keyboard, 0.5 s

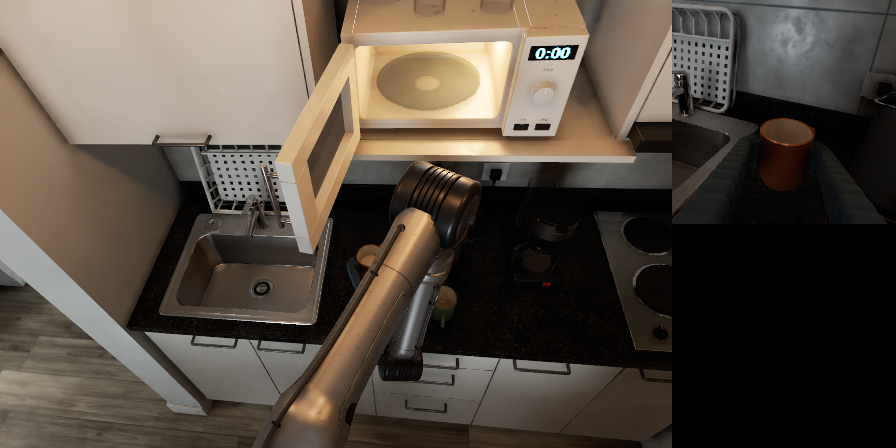R -11 1142 777, -13 39 91, 99 1 14, 80. Camera 1273, -8 77 64, 99 10 0

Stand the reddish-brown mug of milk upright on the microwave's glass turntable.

> d31 r111 s33 x10
